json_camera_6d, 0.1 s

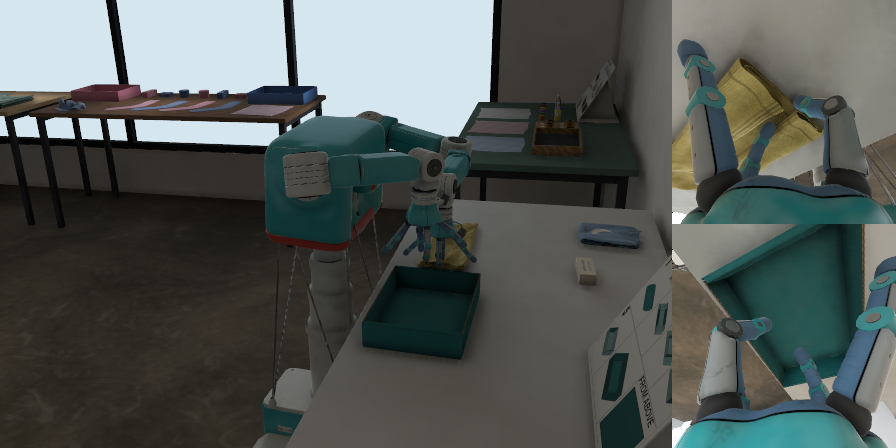R 207 66 1597, 3 94 35, 7 35 -93, 40, tips 0 -27 123, 96 0 108, 0 26 123, -93 0 111. L 288 97 1856, 4 93 36, -28 36 -89, 33, tips 0 23 123, 90 0 114, 0 -23 123, -96 0 108. Base. Camera 781, -4 -93 -35
{"right": {"position": [0.207, 0.066, 1.597], "rotation": [0.997, -0.058, 0.057, 0.074, 0.347, -0.935], "gripper": 0.040, "thumb": [0.000, -0.027, 0.123], "index": [0.096, 0.000, 0.108], "middle": [0.000, 0.026, 0.123], "ring": [-0.093, 0.000, 0.111]}, "left": {"position": [0.288, 0.097, 1.856], "rotation": [0.960, 0.065, -0.272, -0.276, 0.359, -0.891], "gripper": 0.033, "thumb": [0.000, 0.023, 0.123], "index": [0.090, 0.000, 0.114], "middle": [0.000, -0.023, 0.123], "ring": [-0.096, 0.000, 0.108]}, "base": [0.000, 0.000, 0.000]}

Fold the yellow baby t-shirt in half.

{"right": {"position": [0.207, 0.066, 1.597], "rotation": [0.997, -0.058, 0.057, 0.074, 0.347, -0.935], "gripper": 0.040, "thumb": [0.000, -0.027, 0.123], "index": [0.096, 0.000, 0.109], "middle": [0.000, 0.027, 0.123], "ring": [-0.097, 0.000, 0.108]}, "left": {"position": [0.288, 0.100, 1.857], "rotation": [0.960, 0.065, -0.272, -0.276, 0.359, -0.891], "gripper": 0.034, "thumb": [0.000, 0.023, 0.123], "index": [0.094, 0.000, 0.110], "middle": [0.000, -0.023, 0.123], "ring": [-0.096, 0.000, 0.108]}, "base": [0.000, 0.000, 0.000]}
